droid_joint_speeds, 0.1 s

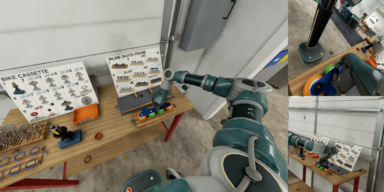R joints 74 68 -89 94 120 -82 -100, 426 -272 48, 0 0 -100, -50 87 0, 6, tips 17 32 106, 18 62 108, 7 44 69, -9 40 61, -20 39 54. Torso joints 705. Base. Head -23 48. Camera 126 -35 575, 62 -26 -74, -39 -92 0

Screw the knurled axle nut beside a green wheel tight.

[-0.21, 0.58, 0.06, 0.62, -0.22, 1.32, 1.64, 1.00, 0.000, 0.000, 0.000, 0.000, 0.000, 0.000, 0.000, 0.000, -0.010, 0.001, 0.004, -0.016, -0.003, 0.005, -0.014, 0.000, 0.000, 0.000, 0.00, 0.00, 0.00]
